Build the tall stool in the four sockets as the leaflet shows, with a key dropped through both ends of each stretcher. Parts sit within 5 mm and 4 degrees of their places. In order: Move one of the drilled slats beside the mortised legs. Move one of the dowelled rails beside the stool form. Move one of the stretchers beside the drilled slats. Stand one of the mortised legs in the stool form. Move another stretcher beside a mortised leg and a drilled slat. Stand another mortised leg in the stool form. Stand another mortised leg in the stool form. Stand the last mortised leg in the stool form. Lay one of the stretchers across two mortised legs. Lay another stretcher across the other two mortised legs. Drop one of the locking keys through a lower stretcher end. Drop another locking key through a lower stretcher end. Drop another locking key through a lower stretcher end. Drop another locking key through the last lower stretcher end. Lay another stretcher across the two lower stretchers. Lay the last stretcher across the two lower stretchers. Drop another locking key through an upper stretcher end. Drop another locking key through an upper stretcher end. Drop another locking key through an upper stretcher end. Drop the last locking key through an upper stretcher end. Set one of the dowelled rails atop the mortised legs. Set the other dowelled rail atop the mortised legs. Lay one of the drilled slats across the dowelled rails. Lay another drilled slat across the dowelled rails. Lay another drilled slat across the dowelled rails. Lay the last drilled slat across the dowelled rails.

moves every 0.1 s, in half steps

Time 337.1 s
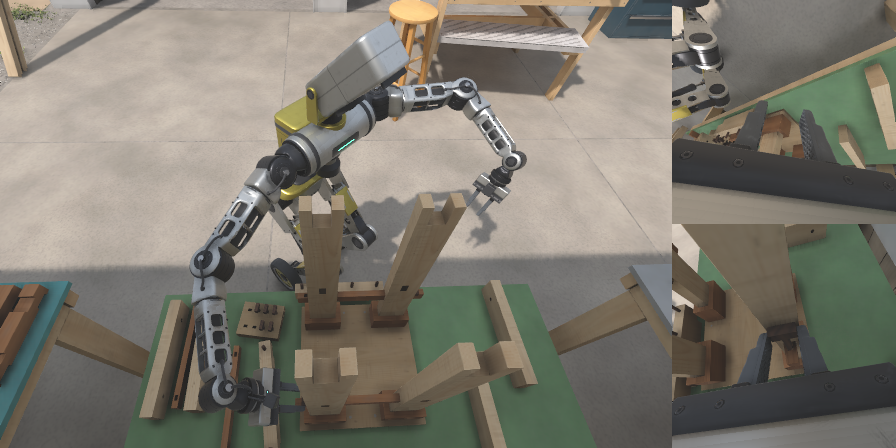C555 R486724275575566503504499400031e429682343 L632732429465591476570508429039e613659498

R503514500
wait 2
R503506500
R503498500
R501490499
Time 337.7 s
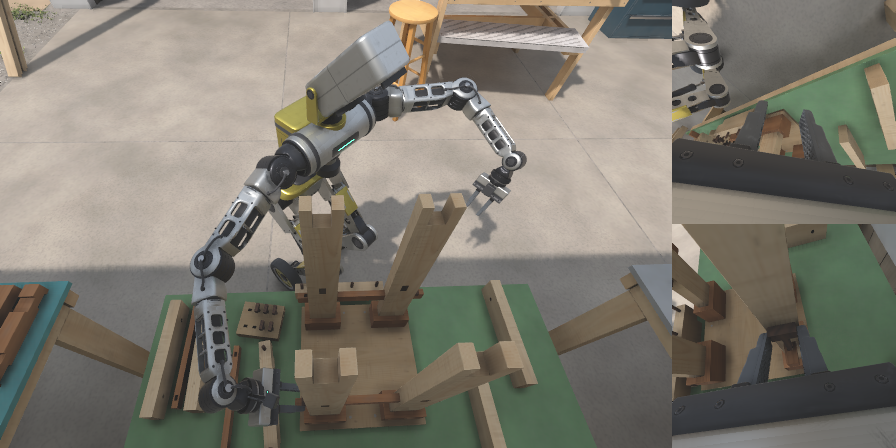C555 R486724275575566503504500400031e429682343 L632732428465591476570508429039e613659498

R500482500
R500486500
hold
hold
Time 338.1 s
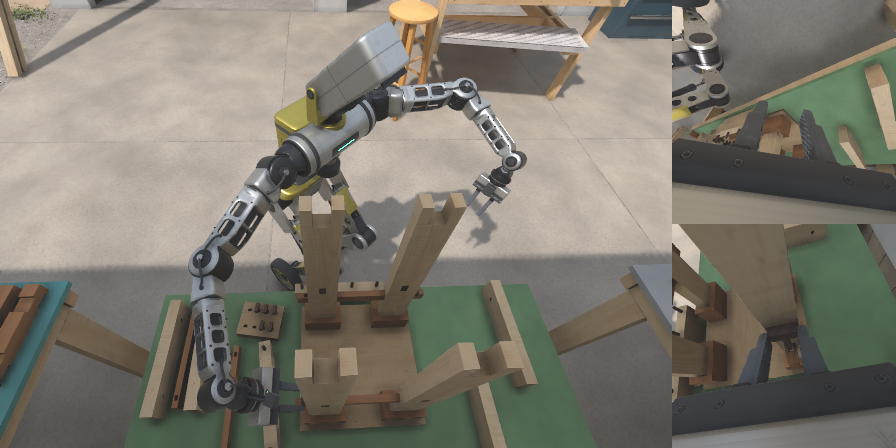C555 R486722275574567503504500400031e428681343 L632732428465591476570508429039e613659498

R503504500
R503510500
R501514501
R501514501
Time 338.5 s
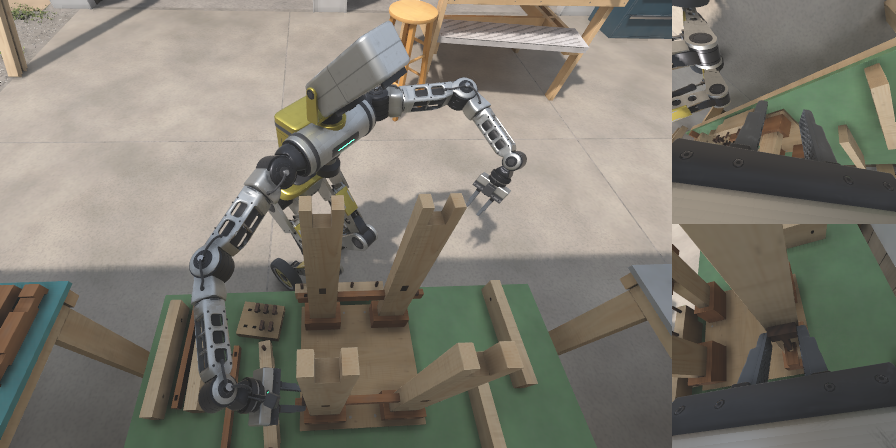C555 R486723275575566503504500400031e429682343 L632732428465591476570508429039e613659498

R501512501
R501514499
hold
hold
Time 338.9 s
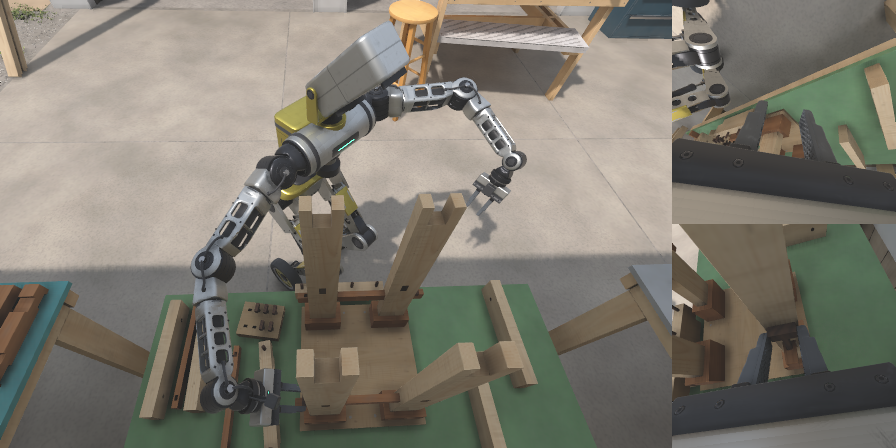C555 R486726275575566503504500400031e429683343 L632732428465591476570508429039e613659498

hold
R501518501
R501536501
R500544500
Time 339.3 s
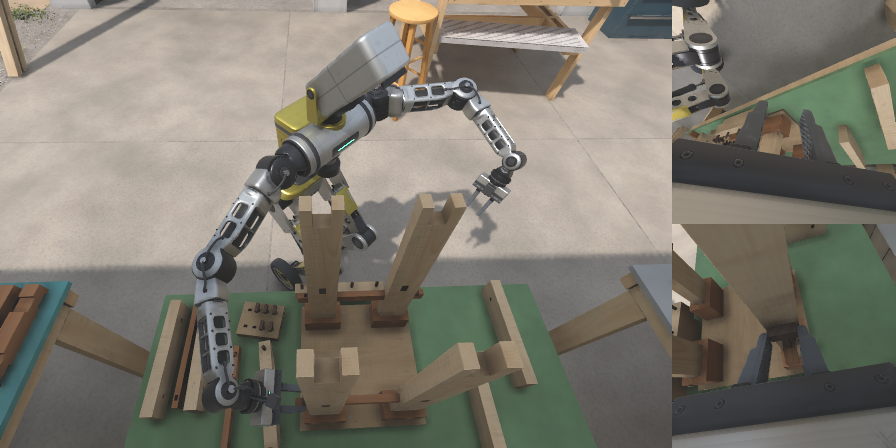C555 R486729275575567503504500400031e430684344 L632732428465591476570508429039e613659498

R500540500
R500532500
R501524501
R501516501
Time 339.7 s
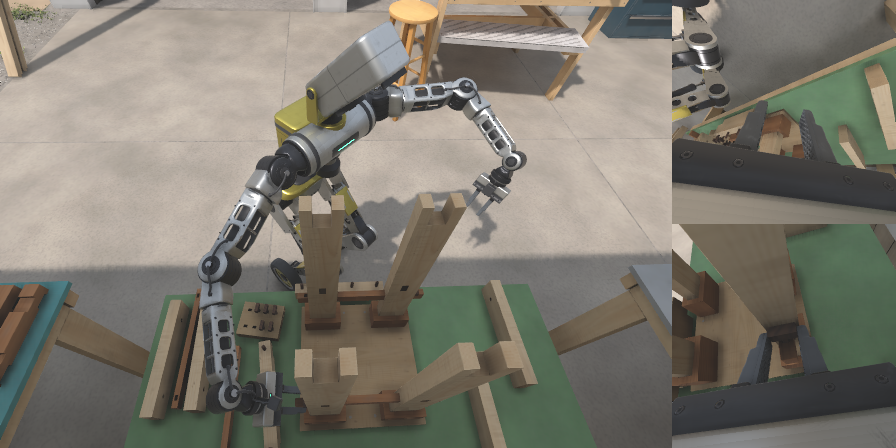C555 R486736275575566503504500400031e432687343 L632732428465591476570508429039e613659498

R500512500
hold
hold
R500502500500500500510
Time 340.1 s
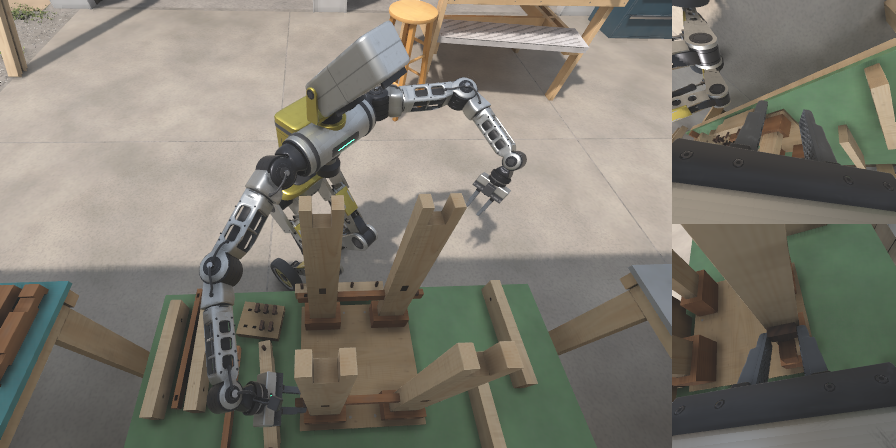C555 R486738275575566503504500400031e433688343 L632732428465591476570508429039e613659498

R500502500500500500508
hold
R492492500
R482482498
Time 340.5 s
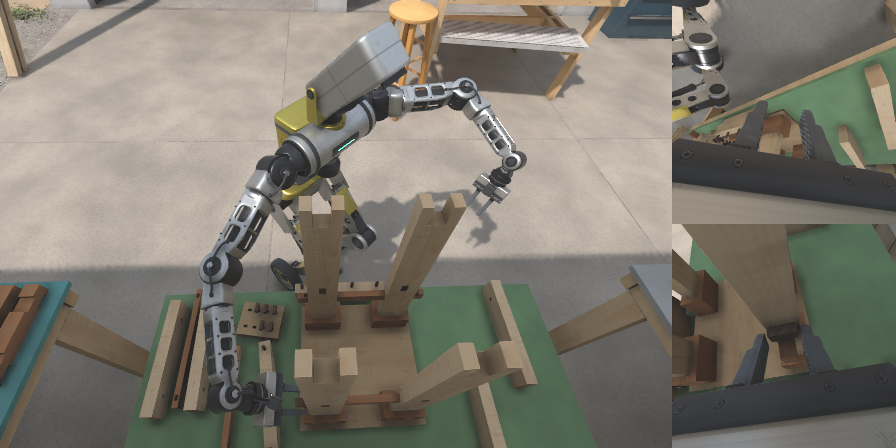C555 R486737275575566503504500400039e432688343 L632732428465591476570508429039e613659498

R470472498
R467470498
R477480500
hold
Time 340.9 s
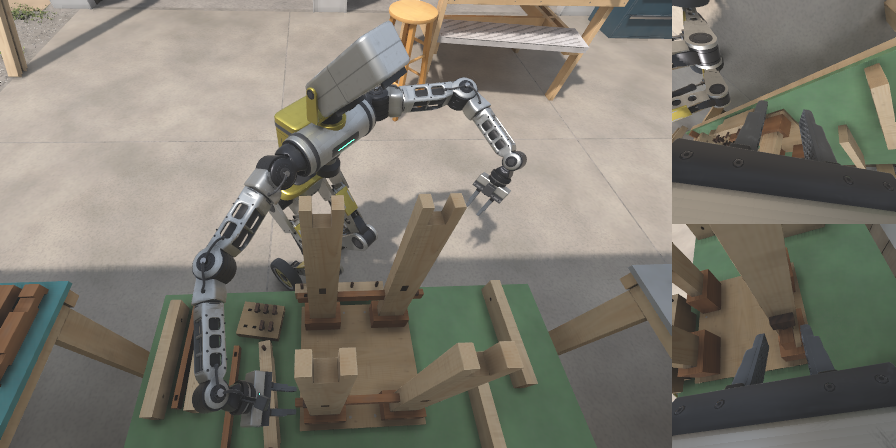C555 R480732275575566503504500400039e429684344 L632732428465591476570508429039e613659498

hold
hold
B500500496
B500500486
R499500499 B500500472
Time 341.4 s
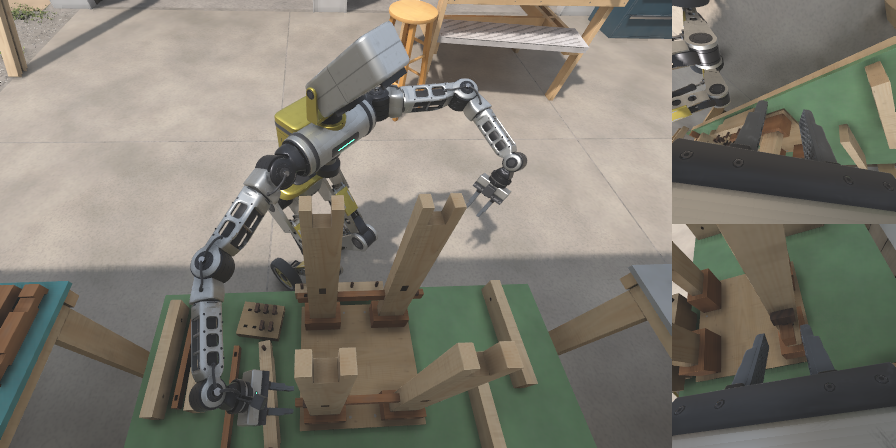C555 R479732275575566502503500400039e427684345 L632732427465591476570508429039e614659496

R496500499 L500500497 B500500458
L499500496 B500500446
R497500500 B500500436
B500500430
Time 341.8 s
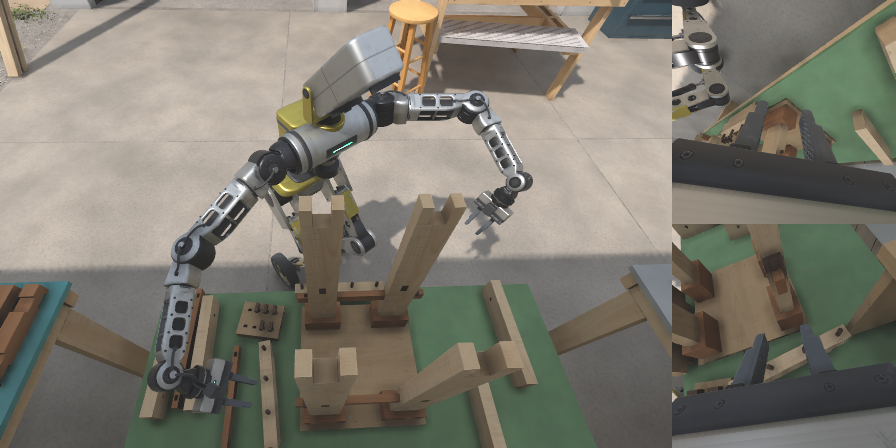C555 R449732280574566490487500401039e411684356 L625732405461591482557508418039e618659477

R499500501 B500500427
L500500500 B500500428
B500500431
B500500438
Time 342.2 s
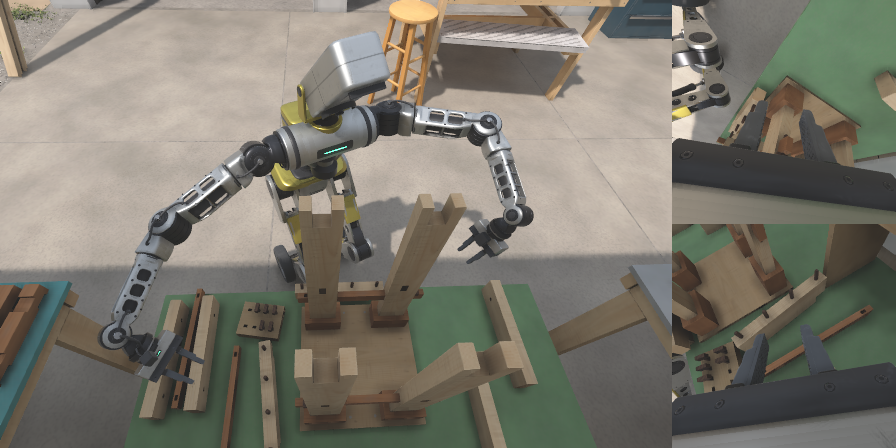C555 R412732293570566474466500406039e391684376 L611732377459591491538509408039e620659449

B500500448
R501500499 L501500501 B500500460
B500500474
R504500499 L501500501 B500500489
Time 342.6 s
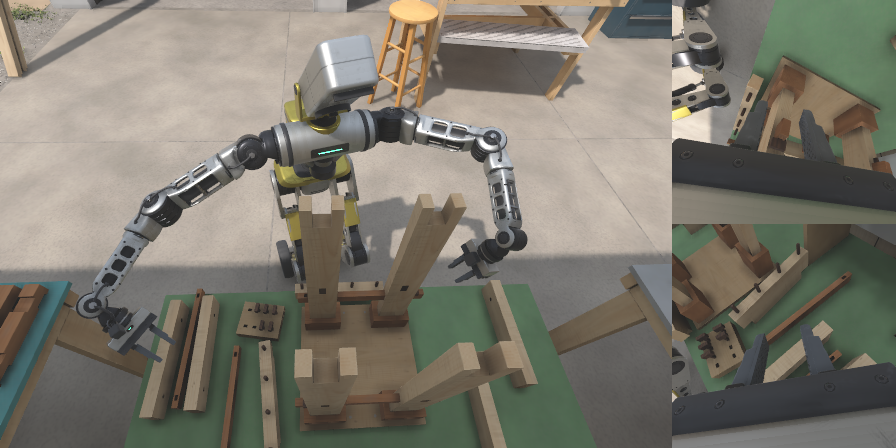C555 R392732305567566466455500411039e382684390 L600732363458591497526509404039e618659433

R504500499 L503500503
hold
hold
hold
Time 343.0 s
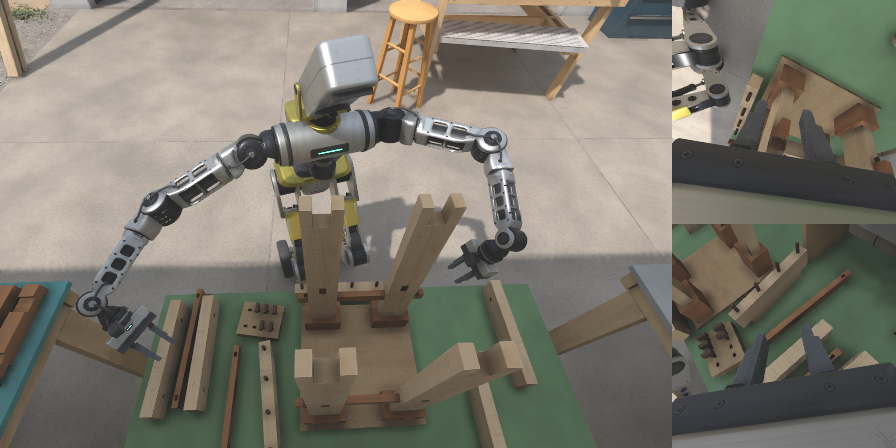C555 R392732305567566466454500411039e382684390 L601732363458591496526508404039e618659433

R515516513501494501500 L500500500
R532534527503488500500
R546552541504482501500
R556562549504478501505
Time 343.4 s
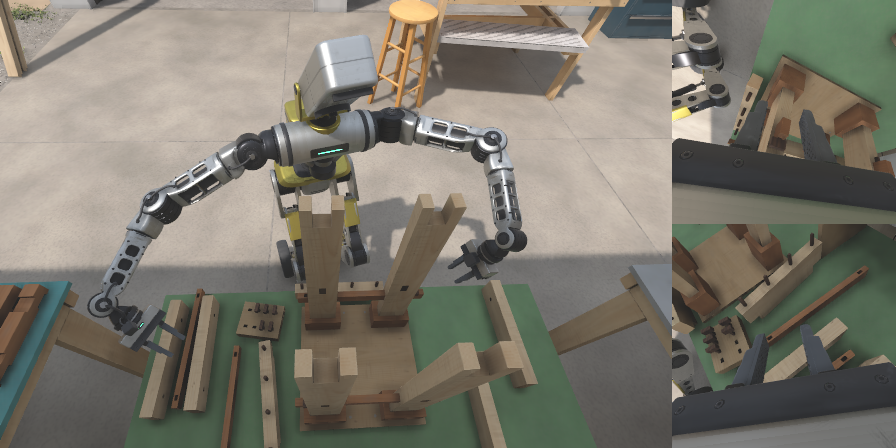C555 R398739310568567472461501408039e381686393 L600732363458591496526508404039e618659433

R562568554503478500500
R565568554501480499500
R562568554501482499500
R562568554501484499500
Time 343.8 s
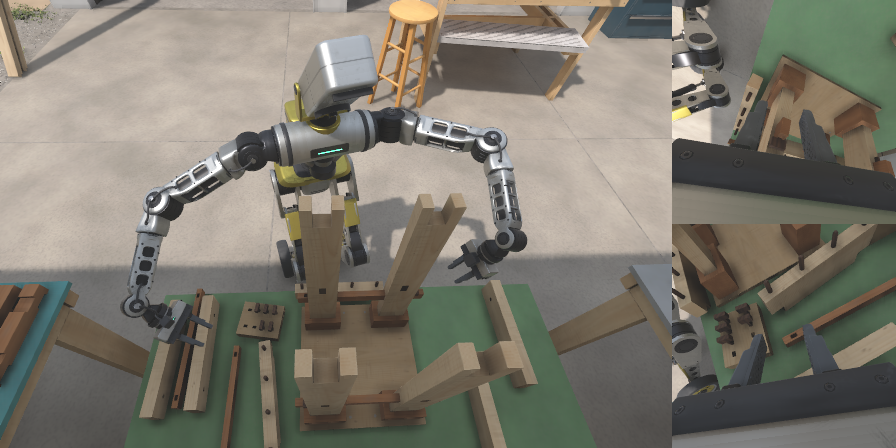C555 R412753321572568484476503403044e380689397 L601732363458591496526508404039e618659433

R562568552500486500500
R562568552499486499500
R562568552497490500500
R560566550497492500500
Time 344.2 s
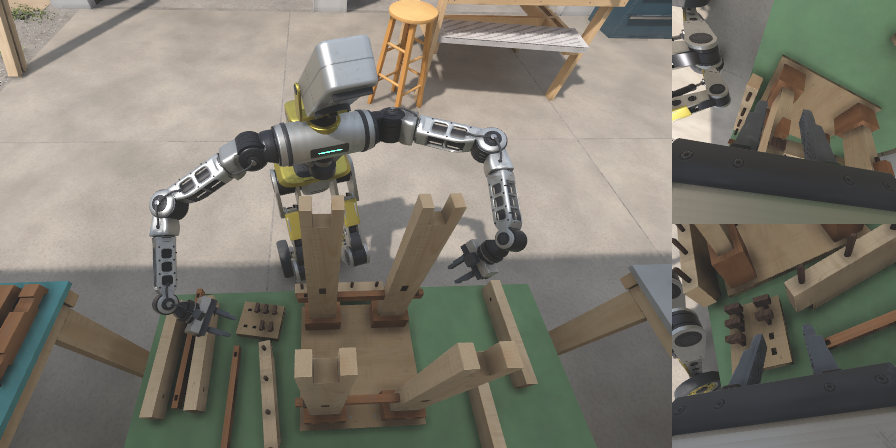C555 R425768333573567490485502401044e381695401 L601732363458591497526508404039e618659433

R549554541497494500500
R536540531
R518522516499498499500
R507508504
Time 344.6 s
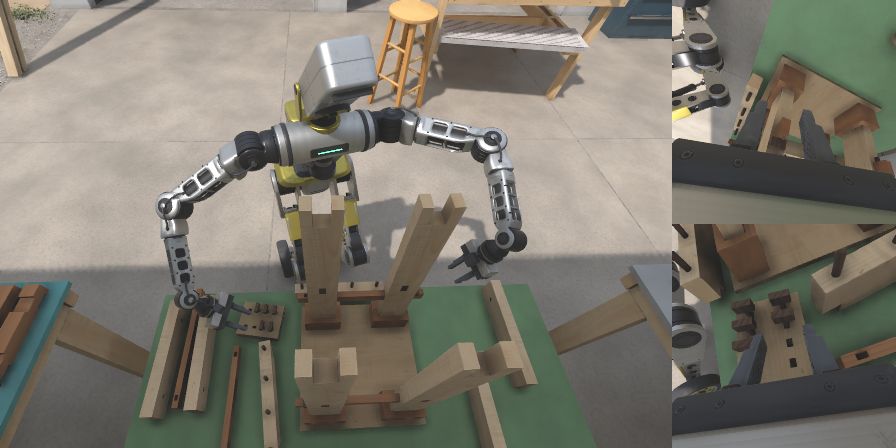C555 R433777340574567492488500401044e382700403 L601732363458591496526508404039e618659433

hold
hold
R520518497
R540536495
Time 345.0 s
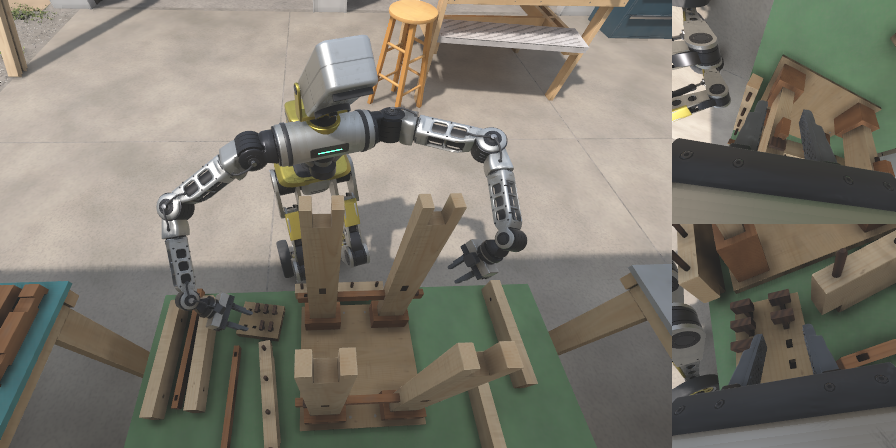C555 R435779339574566491489500401044e383701403 L600732363458591496526508404039e618659433

R540536495
R527524496
R520518497
R514514497
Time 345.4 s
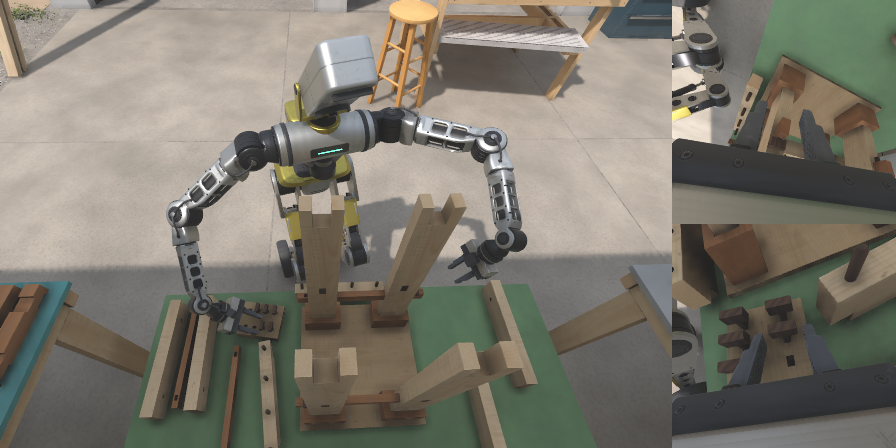C555 R441784339574566492489500401044e388707401 L600732363458591496526508404039e618659433

hold
hold
R501500501
hold
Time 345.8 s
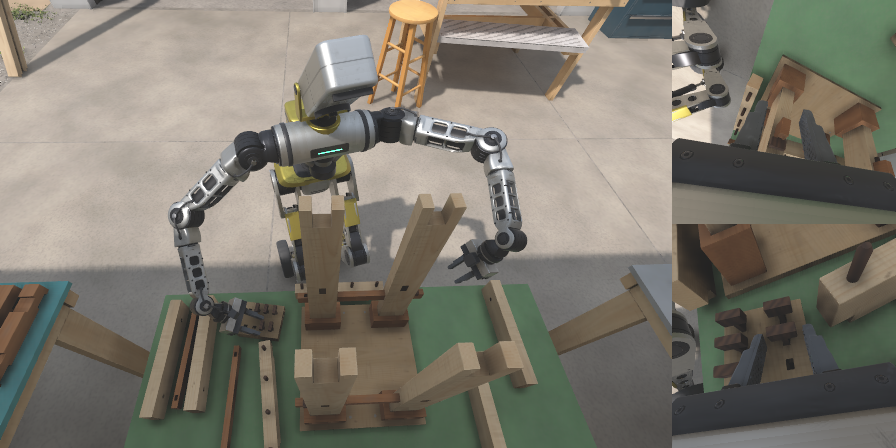C555 R443786338574566492489500401044e389708401 L601732363458591496526508404039e618659433

R500500500500500500460
R500500500500500500460
R500500500500500500469
hold
R500498500
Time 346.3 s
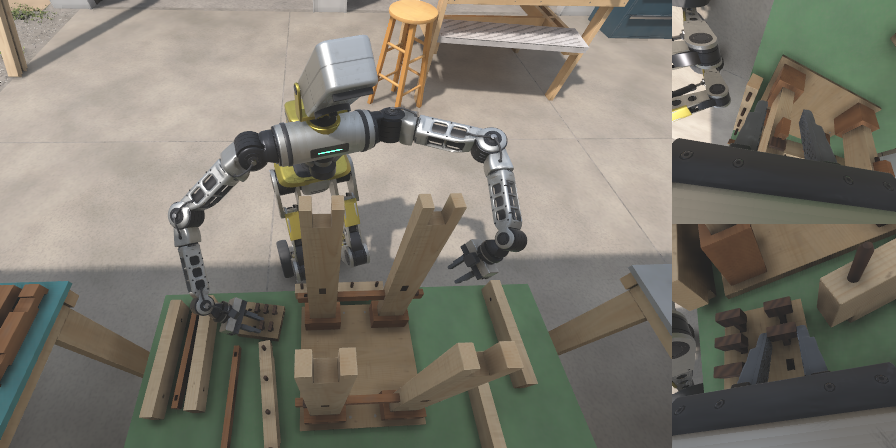C555 R443786338574566492489500401031e389708401 L601732363458591496526508404039e618659433

R500488500
R500474500
R500452500
R500438500
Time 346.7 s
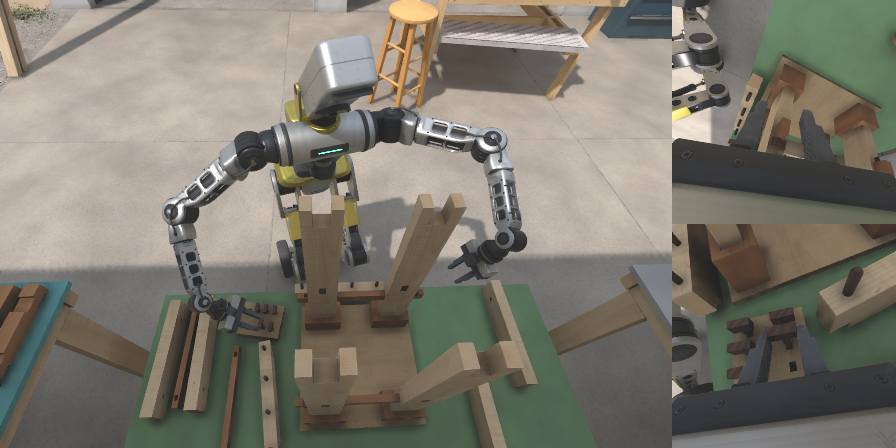C555 R443778338574567491488500401031e386704401 L600732363458591497526508404039e618659433

R500456500
R500484500
hold
hold
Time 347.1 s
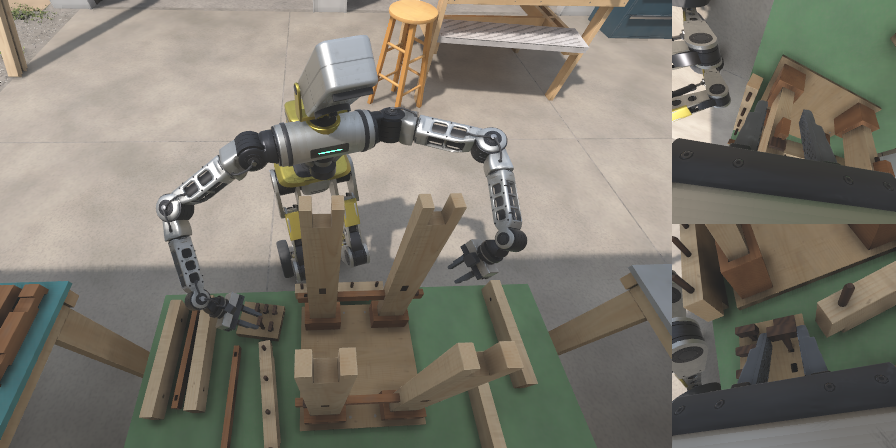C555 R443774338574566492489500401031e383700402 L601732363458591497526508404039e618659433

R506478503
R514452506500498500500
R521428507501494501500
R530412510503492500500
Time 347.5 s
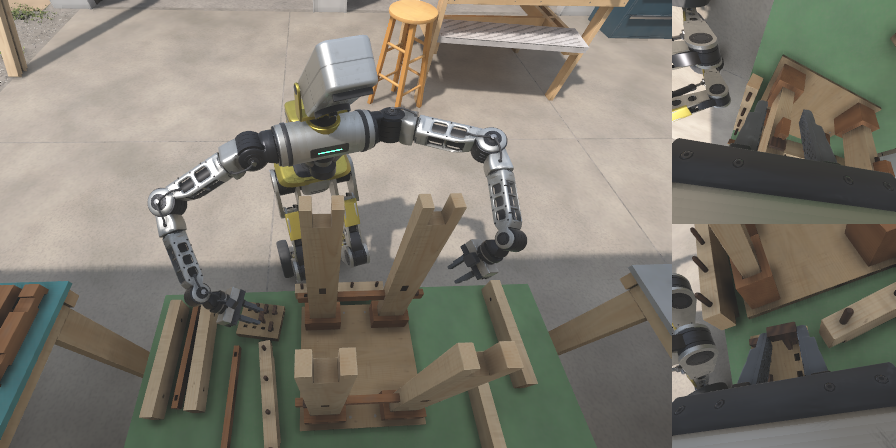C555 R446763340574567494491501400031e380693401 L600732363458591497526508404039e618659433

R535404510503492500500
R539406512503492500500
R544410513503490500500
R551412515503490500500
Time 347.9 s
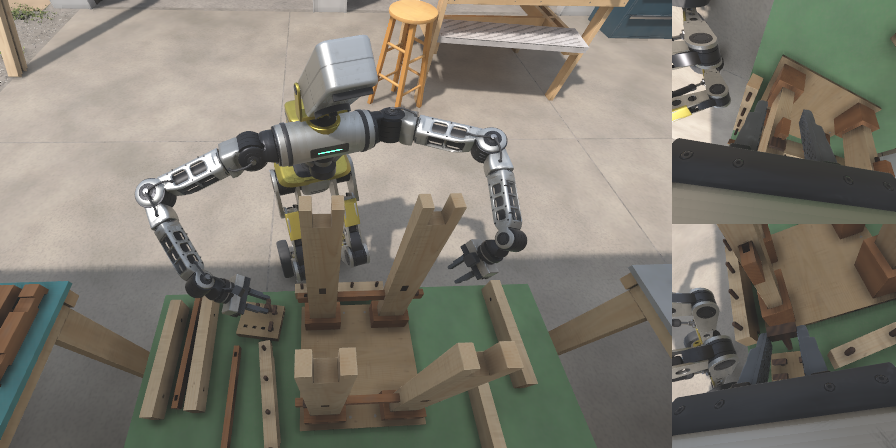C555 R455743343574568500497503400031e376682399 L601732363458591497526508404039e618659433

R558416513501492499500
R561420513500492500500
R566424513499494499500
R569430513497496497500
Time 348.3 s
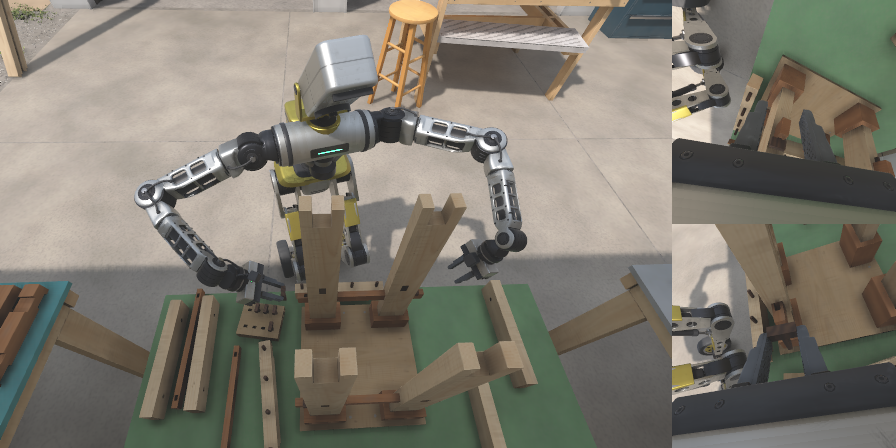C555 R467728345574568503502502400031e378681396 L601732363458591497526508404039e618659433

R564446513496496499500
R552466510496496499500
R542492506
R534510503
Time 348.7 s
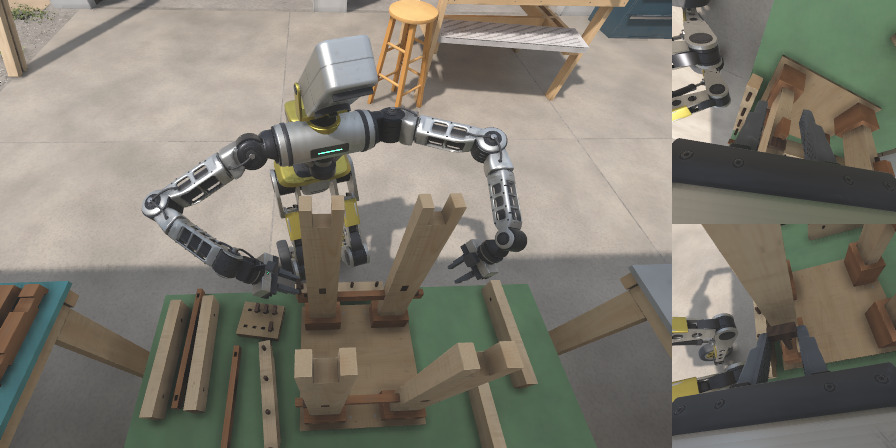C555 R479720348574567503505500400031e382687391 L600732363458591497526508404039e618659433

R524514502
R517510500
R508506500
hold
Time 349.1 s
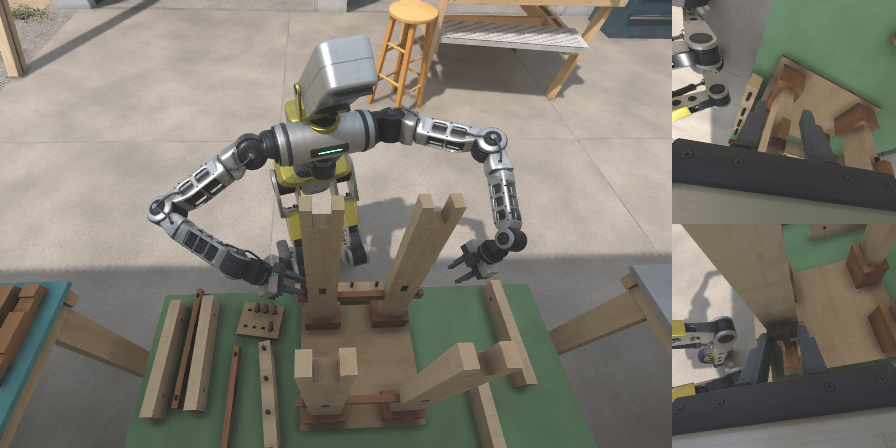C555 R482722348574567503504500400031e384690390 L601732363458591496526508404039e618659433

hold
hold
R503504500
R504508499
R504512499
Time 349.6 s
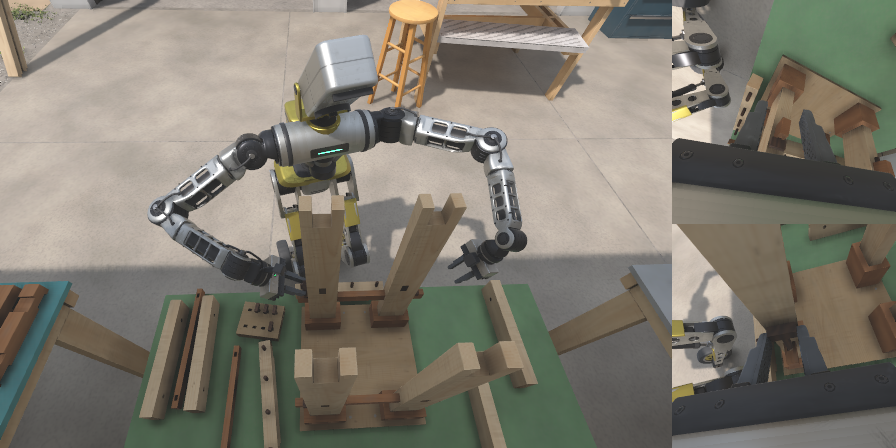C555 R483723347574567503504500400031e385691390 L601732363458591496526508404039e618659433

R501512501
R500512500
R500512500
R500508500
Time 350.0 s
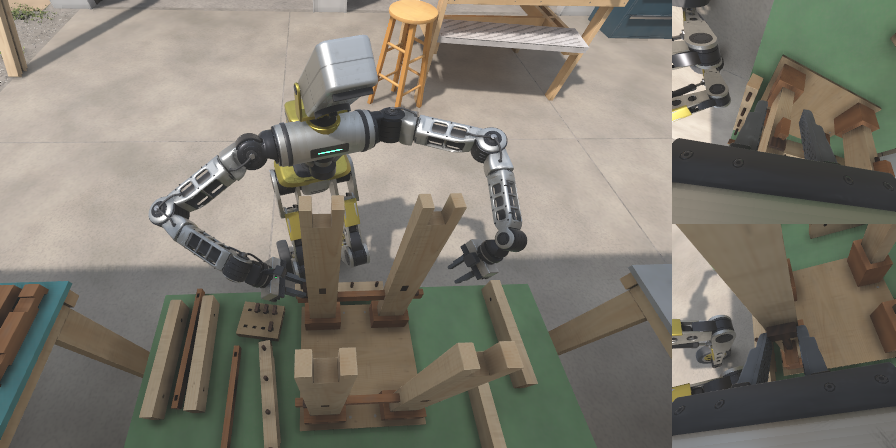C555 R483726348574567503505500400031e385692390 L601732363458591496526508404039e618659433

hold
hold
R500518500
R500536500
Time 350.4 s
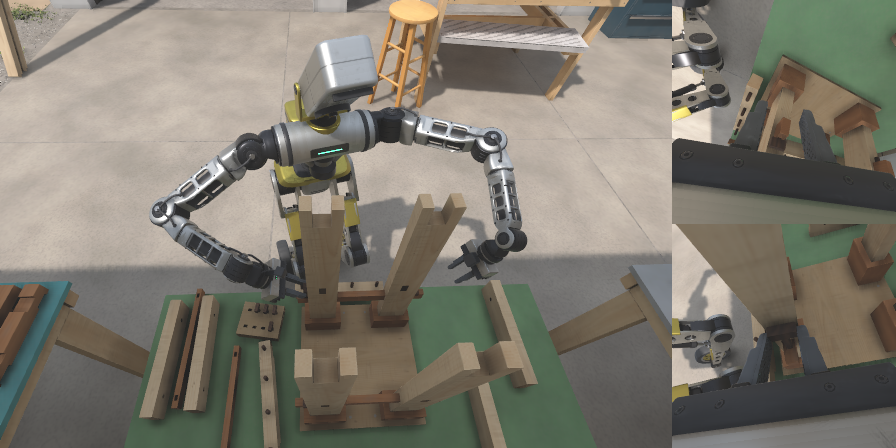C555 R483729348574567503504500400031e385692390 L601732363458591496526508404039e618659433

R500542500
R500538500
R500530500
R499524501
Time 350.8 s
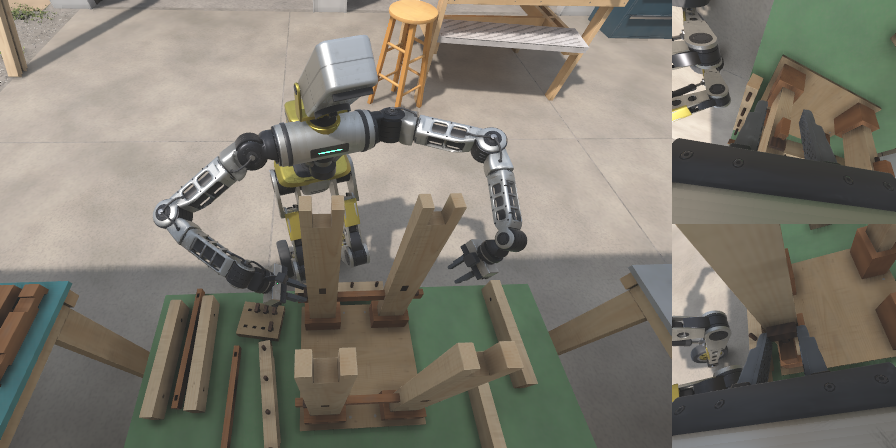C555 R483736348574567503504500400031e386695391 L601732363458591496526508404039e618659433

R500516500
R500510500
R500506500
hold
hold
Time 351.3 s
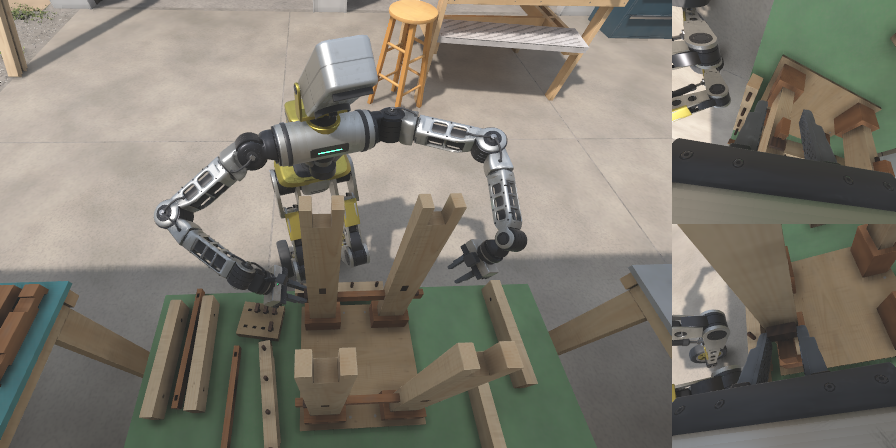C555 R483738348575566503504500400031e386696391 L601732363458591496526508404039e618659433

R500502500500500500510
R500502500500500500508
hold
hold
